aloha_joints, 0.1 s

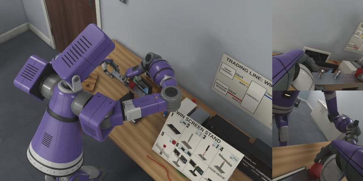R joints 118 47 -99 99 128 -70 -73, 431 -106 1018, 0 0 -100, -45 90 0, 43, tips 15 18 124, 24 76 125, 7 76 125, -10 40 66. L joints 47 44 -33 115 74 -47 43, 465 41 983, -18 -80 -58, -98 22 0, 28, tips 15 -25 124, 21 -68 125, 4 -68 125, -12 -63 122. Torso joints 457. Base. Camera -533 -695 2320, 55 32 -77, 54 -84 3
[0.828, 0.773, -0.572, 2.005, 1.290, -0.818, 0.757, 0.29, 0.015, -0.025, 0.124, 0.021, -0.068, 0.125, 0.004, -0.068, 0.125, -0.012, -0.063, 0.122, 2.064, 0.817, -1.733, 1.731, 2.234, -1.223, -1.270, 0.45, 0.015, 0.018, 0.124, 0.024, 0.076, 0.125, 0.007, 0.076, 0.125, -0.010, 0.040, 0.066, 0.457, 0.000, 0.000, 0.000]

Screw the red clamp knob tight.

[0.831, 0.774, -0.570, 2.009, 1.290, -0.820, 0.761, 0.14, 0.016, -0.035, 0.122, 0.021, -0.063, 0.124, 0.004, -0.063, 0.123, -0.012, -0.063, 0.122, 2.041, 0.645, -1.701, 1.546, 2.270, -1.548, -1.690, 0.39, 0.015, 0.023, 0.124, 0.024, 0.071, 0.125, 0.007, 0.072, 0.125, -0.010, 0.040, 0.065, 0.456, 0.000, 0.000, 0.000]
